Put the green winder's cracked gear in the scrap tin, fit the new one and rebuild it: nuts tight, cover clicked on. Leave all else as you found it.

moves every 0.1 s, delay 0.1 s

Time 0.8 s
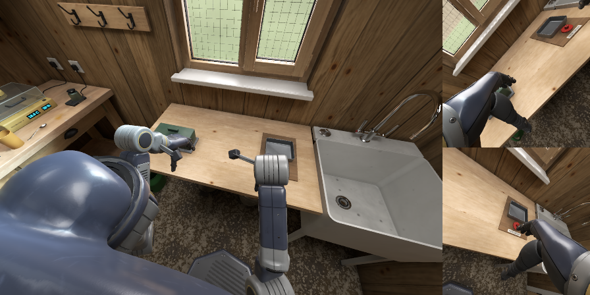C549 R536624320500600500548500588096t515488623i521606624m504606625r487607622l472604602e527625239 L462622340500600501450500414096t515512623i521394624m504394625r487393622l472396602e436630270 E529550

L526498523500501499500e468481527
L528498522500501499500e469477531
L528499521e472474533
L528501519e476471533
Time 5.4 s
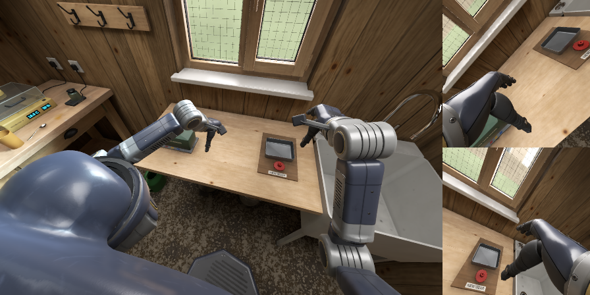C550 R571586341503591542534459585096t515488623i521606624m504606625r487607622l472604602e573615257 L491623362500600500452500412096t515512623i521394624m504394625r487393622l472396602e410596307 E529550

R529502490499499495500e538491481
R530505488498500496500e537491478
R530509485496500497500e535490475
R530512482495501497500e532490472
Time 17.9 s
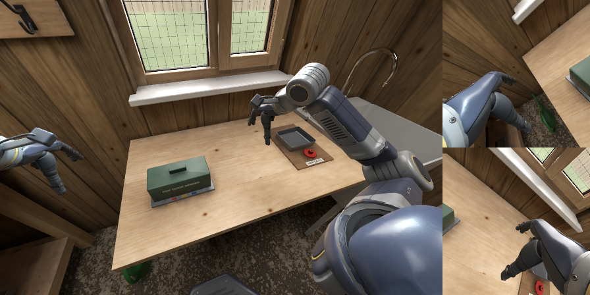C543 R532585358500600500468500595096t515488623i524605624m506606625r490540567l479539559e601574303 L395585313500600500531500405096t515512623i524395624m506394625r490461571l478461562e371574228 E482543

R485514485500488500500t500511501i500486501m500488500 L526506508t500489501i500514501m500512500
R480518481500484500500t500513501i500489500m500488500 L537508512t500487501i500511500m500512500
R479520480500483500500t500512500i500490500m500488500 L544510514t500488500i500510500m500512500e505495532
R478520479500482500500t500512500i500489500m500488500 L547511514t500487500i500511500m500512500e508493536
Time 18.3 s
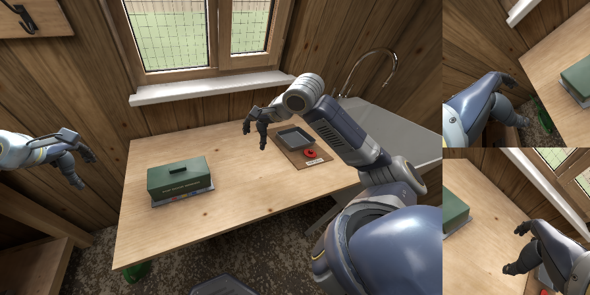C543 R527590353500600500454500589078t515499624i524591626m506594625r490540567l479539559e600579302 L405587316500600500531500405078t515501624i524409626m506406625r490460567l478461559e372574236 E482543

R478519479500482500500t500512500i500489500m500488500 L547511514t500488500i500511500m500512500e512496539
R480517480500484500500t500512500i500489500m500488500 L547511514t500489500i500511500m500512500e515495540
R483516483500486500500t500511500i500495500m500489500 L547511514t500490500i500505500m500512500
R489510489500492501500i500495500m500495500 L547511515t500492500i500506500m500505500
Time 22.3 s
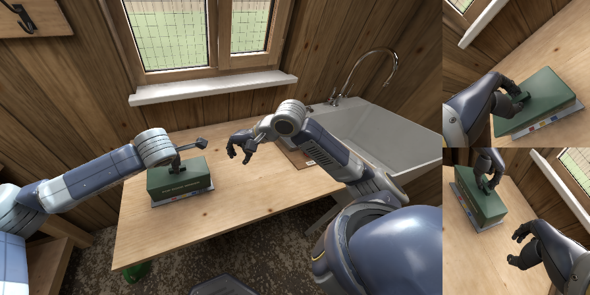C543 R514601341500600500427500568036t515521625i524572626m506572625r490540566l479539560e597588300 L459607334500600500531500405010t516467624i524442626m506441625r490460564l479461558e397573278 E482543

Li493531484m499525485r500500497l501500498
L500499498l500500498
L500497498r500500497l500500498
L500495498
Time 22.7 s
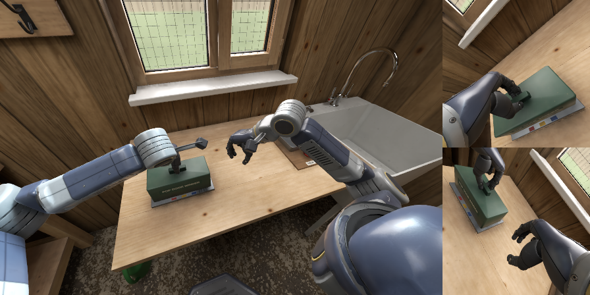C543 R514601341500600500427500568036t515521625i524572626m506572625r490540566l479539560e597588300 L459607334500600500532500405009t516466624i525442626m506442625r490460561l479460555e397573278 E482543

L500492498r500499497l500499498
L500490498
L500487498
L500489497r500499498l500499498
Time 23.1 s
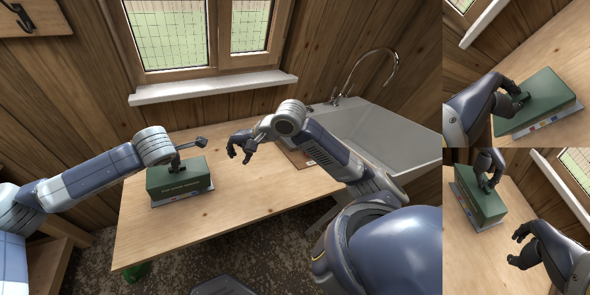C543 R514601341500600500427500568036t515521625i524572626m506572625r490540566l479539560e598588300 L459605334500600500532500405009t516466624i525442626m506442625r490459558l478459553e397573278 E482543

hold
L499499501
Lt508453469r499498499
L500498499
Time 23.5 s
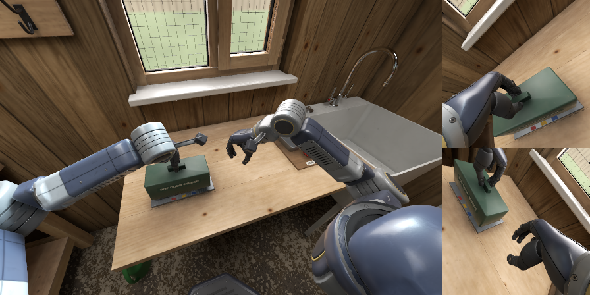C543 R514601341500600500427500568036t515521625i524572626m506572625r490540566l479539560e597588300 L459604334500600500531500405009t515466624i525443626m506442625r490458556l478459551e397572279 E482543

L500489498
L500475498e501486503
L499465499e501480504
Re501497501 L499461499e503478504
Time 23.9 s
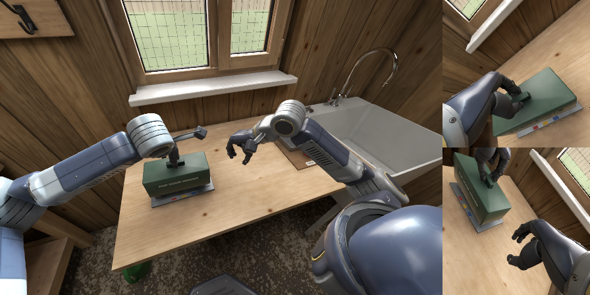C543 R514602341500600500427500568036t515521625i524572626m506572625r490540566l479539560e597589300 L459597334500600500531500405009t515466624i525443626m506442625r490457556l478459551e397569279 E482543

L498462504e504479505
L496464513e505479504
L491480524501499500500e504488503
L487499536e504500503
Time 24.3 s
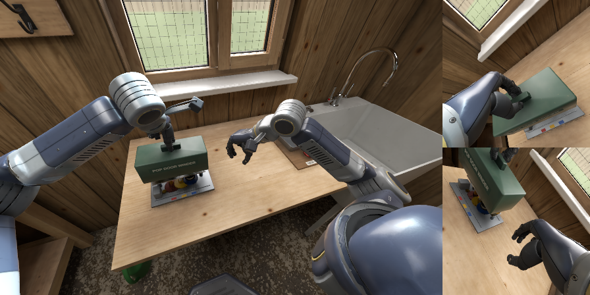C543 R514601341500600500427500568036t515521625i524572626m506572625r490540566l479539560e598587300 L458581339500600500532500405009t515466624i525443626m506442625r490457556l478459551e399559282 E482543

L485513542502499500500e505508504
L484518543e505510504
L485521540502499500500e506510504
L488526534502499500500e505513503
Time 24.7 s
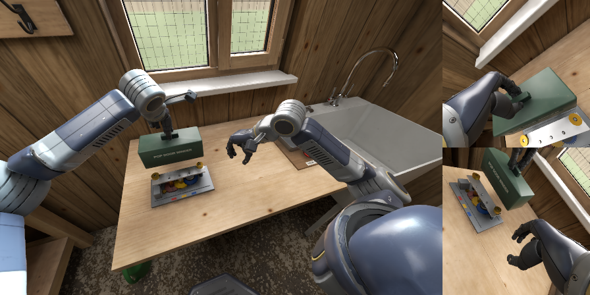C543 R514601341500600500427500568036t515521625i524572626m506572625r490540566l479539560e598588300 L451587357500600501533501406009t515466624i525443626m506442625r490457556l478459551e402561283 E482543

L491530525502499500500
L493531516
L496530509
L498531504
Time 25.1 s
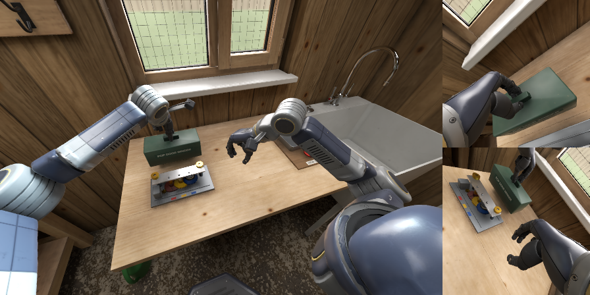C543 R514601341500600500427500568036t515521625i524572626m506572625r490540566l479539560e598587300 L448600368500600503534503406009t515466624i525443626m506442625r490457556l478459551e404566284 E482543

L499526501e500511498
L499517499
L500508499
L500503498
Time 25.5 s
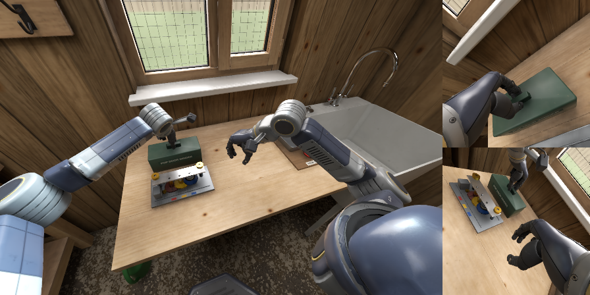C543 R514601341500600500427500568036t515521625i524572626m506572625r490540566l479539560e598588300 L447611369500600503534503406009t515466624i525443626m506442625r490457556l478459551e404572284 E482543

hold
hold
L500501499t505464482i495522490m499518490
Lt501489497i498507498m500506498
Lt501501500i501499500m501499500
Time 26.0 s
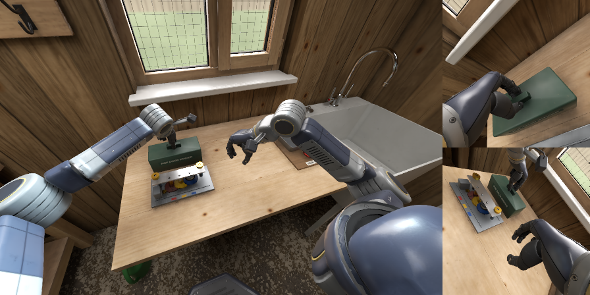C543 R514601341500600500427500568036t515521625i524572626m506572625r490540566l479539560e598588300 L447611369500600503534503406009t515466624i525443626m506442625r490457556l478459551e404573284 E482543

Lt502502500i503498500m504498500
L499500498t501502500i501497500m501497500
L499497498t500500499i500499500m501499500
L499483497t500505500i500491500m501494500r500501502l500501501
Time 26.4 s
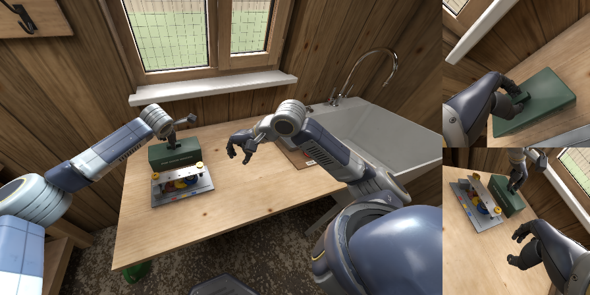C543 R514601341500600500427500568036t515521625i524572626m506572625r490540566l479539560e598588300 L447611369500600503534503406015t515469624i524440626m506439625r490457556l478459551e404573284 E482543

L499470494501502500500t500512500i500486499m500487500r500502504l500501504
L497476489500509500500t500510501i500488499m500489500r501503505l500501503
R497499499500501500500t500499500i500501500m500502500 L496489485499515500500r500501506l501501505
R483502500500504500500 L495498482500518500500r500500504e480503484
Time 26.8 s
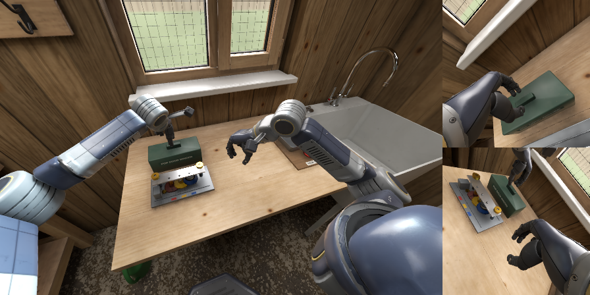C543 R514601341500600500427500568036t515521625i524572626m506572625r490540566l479539560e598588300 L447602367500600503528503404035t515478624i524428626m506429626r490459559l478460554e401570282 E482543

R468506502500507499500 L494501480500519500500r500500504l500500503
R458507503501509499500 L494502480499519500500l500500502
R453508503501510500500 L495502480499518500500r500500502
R451509503500511501500 L495501479500518500500i499501500l501500501
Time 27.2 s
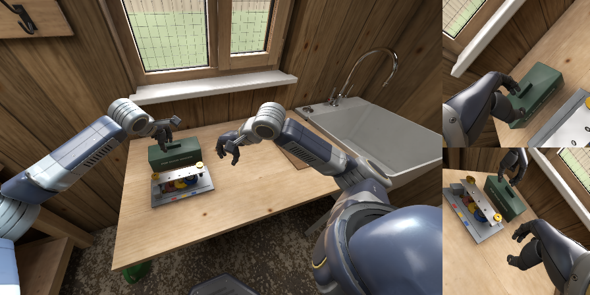C543 R505603342500600499432501574038t515521625i524573626m506574625r490540566l479539560e589585310 L445602360500600503504503400038t515480624i524426626m506427626r490459564l478460557e392572275 E482543

R453508503500511500500e455492528 L495501479500519500500r500500501l501500501
R461506502501509500500e461491521 L495502480499519500500
R471505501501507500500 L495501480499518500500
R485503500 L496501479499518500500l500501501
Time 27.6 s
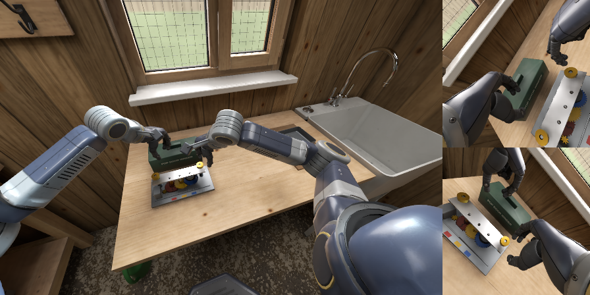C543 R482607344501600500446501584038t515520625i524573626m506574625r490540566l479539560e571582322 L443604350501600502472502404038t515480624i523427626m506427626r490460566l479460559e387576266 E482543

L496502480500519500500
L497501480500519501500e494505488
L497501480499518501500e494503489
L495502480499518500500e496505490
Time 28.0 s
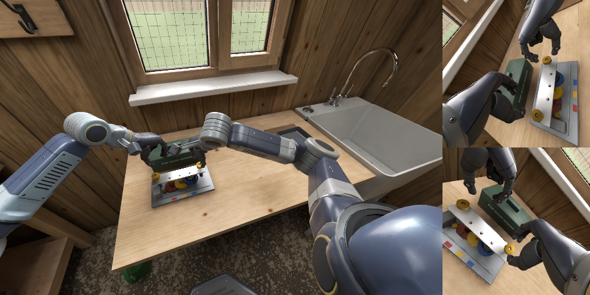C543 R478608345501600500449500586038t515520625i524573626m506574625r490540566l479539560e566582323 L441604341501600501445501416038t515480624i523427626m506427626r490460566l479461560e383580260 E482543

L495503481499518500500e497507491
R500499499 L497506484499516500500e499507494
L498509487500512500500
L499506492500506500500
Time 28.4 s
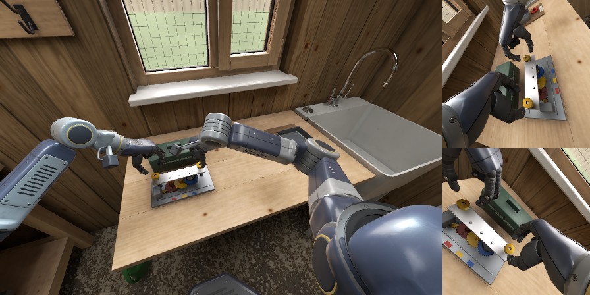C543 R478608345501600500449500586038t515520625i524573626m506574625r490540566l479539560e567582323 L439606333501600500425501434038t515480624i523427626m506427626r490460566l479461560e382583255 E482543

L500502497
hold
hold
hold
hold
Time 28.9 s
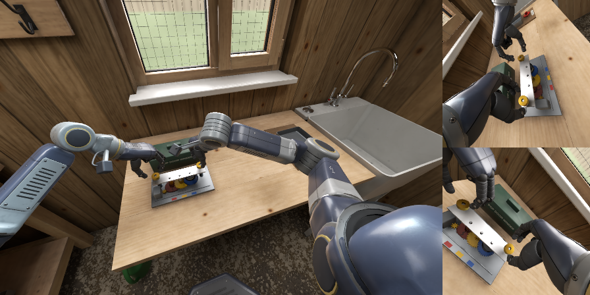C543 R478608345501600500449500586038t515520625i524573626m506574625r490540566l479539560e566582323 L439608331501600500422501438038t515480624i523427626m506427626r490460566l479461560e381584254 E482543

hold
hold
hold
L501500499
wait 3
R501507499 L502505500500500501500
R501513499500500501500 L502510500
R501512499 L502512500
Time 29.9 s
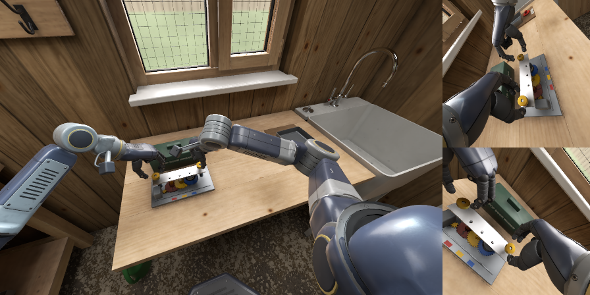C543 R478611345501600500449500586038t515520625i524573626m506574625r490540566l479539560e567583323 L439610332500600500422500438038t515480624i523427626m506427626r490460566l479461560e382585254 E482543

R501509499t500505500i500495500m500496500 L501512499t500495500i500505500m500505500
R500505499t500513500i500487500m500488500 L500507499t500488500i500513500m500513500
R500502499t500513500i500487500m500488500 L500502499t500488500
Rt500503499i500498499m500499499 Lt500493500i500507500m500506500
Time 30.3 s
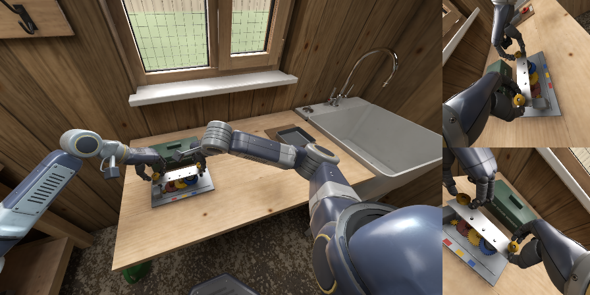C543 R478614345500600500449500586024t515528625i524565626m506567626r490540566l479539560e568586322 L439614332500600500422500438024t515473625i524435626m506435626r490460566l479461560e382588254 E482543

Rt501509497i499496498m500499498r500500498l500500498 Lt501496499i500504499m500501499
Rt502517494i498492497m500496497r500500497l501500497 Lt501488496i499507497m500505497r500500498l500499498
Rt502521493i498489497m500491497 Lt502480493i498511496m499509495r500500497l501500497
R500499500500497500500i498489497m500493498r500500497l501501497 L500500499500497500500t502478493i498512496m499510496l501499497
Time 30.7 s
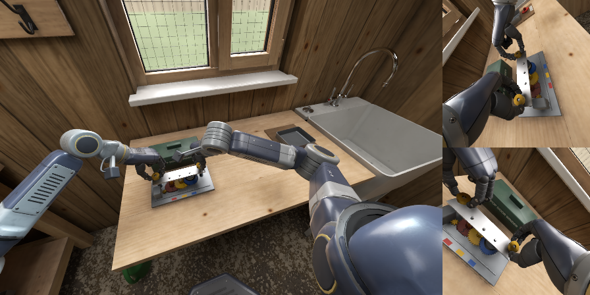C543 R478614344500600500449500586019t515530624i524565625m506564624r490540564l479539558e568586322 L439614332500600500422500438020t515472624i524436626m506437625r490460565l478461559e382588254 E482543

R500499500500482500500i499488497m500493498r500500497 L500500499500481500500t502478493i498513496r500500497l501499497
R500499500500465500500t502518494i499489497m500495498l500500498e520499492 L501500499500464500500m500509497r500500497e494497491
R501499499500457500500t503520494m500494498r500500497l500500498 L501499499500457500500t504479493l500500498
R501499499500456500500t502518494m500495498l500500498 L501500499500455500500r500500497l500500498
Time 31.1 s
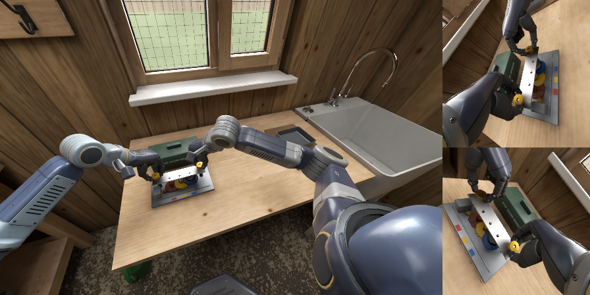C543 R478614345500600499422501562019t515530624i524565626m506563624r491540561l479540555e572586320 L439614332500600500450499414018t512471624i524437626m506439625r490460561l479460555e381587251 E482543

R500499499500457501500t503520493i498488496m500493497r500500497l500501498 L501500500500455500500
R500499499500456501500r500501498l500501498 L501499500500455500500t506479493r500499497l500499498
R500499499500456500500l500501498 L501499500500454500500e517495532
R500499498501456500500r499501499 L501500500500454500500
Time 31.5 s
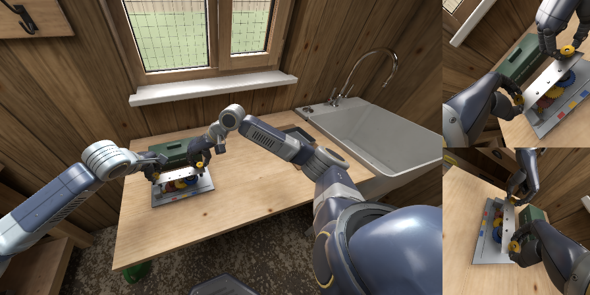C543 R478614345500600499400500500018t515531624i524565626m507563624r491540558l479541553e573587319 L439614332500600500516500401018t513472624i524437626m506439625r490459558l479459553e383587257 E482543

R501499498501456501500 L501500500500455501500t506478493m500507497r500499498l500499498e527496538
R501499498500461500500t502515496i498491497m499495498l500501499 L502499499500460501500t505483495i498509497m500505498r500499499l500499499e523487534
R501498498500489500500t501505499i500497499m500498499r501500500l500501500 L502499500500488500500t502494499i499503499m500502499r499500500l501500500e504485512
R501498498500520500500t500499500i500501500m500501500l500500501e515503495 L501499500499520500500t500501500i500499500m500499500r500501501l500501501
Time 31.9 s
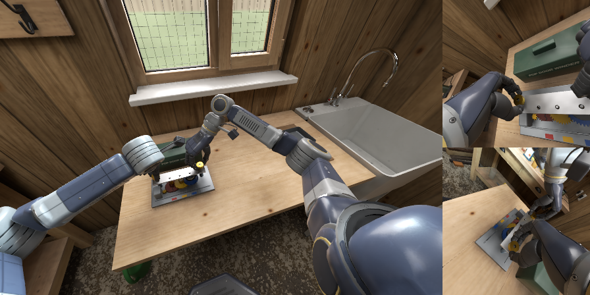C543 R478614345500600500416500446019t515530624i524565625m506563624r490541557l478541551e562583324 L439614331500600501569501427019t512472624i524438625m506439625r490458557l478458551e393583271 E482543

R501498498500540500500t501498500i500502500m501502500l500499501 L501498499499541500500t501502500i500497500m500498500
R501498499500549500500t501497500i500504500m500503500 L502498499500551500500t500502500i500496500m500496500e473501461
R501499499501550500500t502497500i500505500m500503500 L501498499500551500500t500503500i500496500m500496500
R500499499501548500500t501495500i500505500m500506500r499499504l501499502e512503494 L500499499500549499500t501506500i500493500m500491500r500500503l501501502e482496469
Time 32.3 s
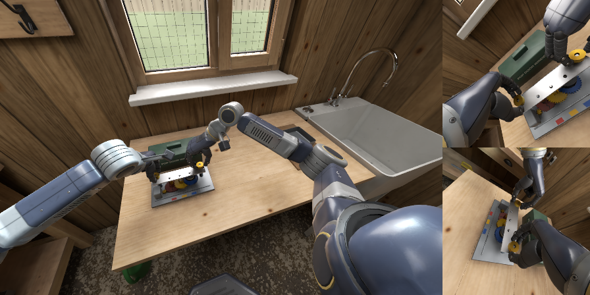C543 R478614345500600500400500505026t515527624i524568625m507567625r491541557l478541552e572585320 L439614332499600499512499401025t513475624i524434625m506436625r490459558l478459552e384581260 E482543

R500499499500546500500t500495500l501499504 L500500500500547499500t501504500r500501504l501502503
R500499499500545501500m500503501l500499503 L499499500500545499500t502501500m501495500l501501505
R500500499500544500500r500501504 L499499499500545499500r500500505
R500500500500545500500l500500502 L500499499501546500500l500500503
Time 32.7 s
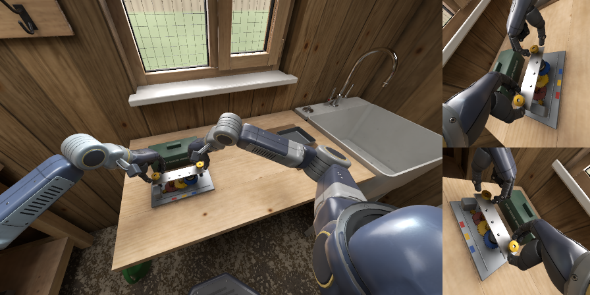C543 R478614345500600500421500561035t515522624i524572625m507572625r490540561l479540556e574586319 L439614332500600499452499412036t514479624i524429625m506428625r491460561l479461555e379581251 E482543

R500499500500546500500r500501503e465494513 L501500499501547500500e510500520
R500500499500548500500r500500502 L500500499500549500500r500500502l500500502
R500500499500547500500t500504500i500495500m500495500r500499502l501500503 L500500499500548500500t500496500i500504500m500504500
R500501499500536499500t500512500i500488500m500488500e464493508 L501500499500537499500t500488500i500512500m500512500
